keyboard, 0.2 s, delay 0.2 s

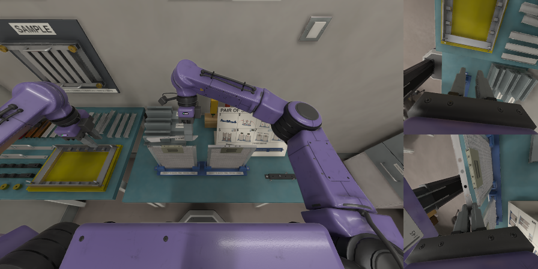R -48 421 287, 0 89 -45, 4 45 89, 10. L -414 441 280, 0 100 0, 0 0 100, 26. Base. Head 0 55. Camera 1451, 0 82 57, 100 0 0

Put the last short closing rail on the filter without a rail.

R> x10
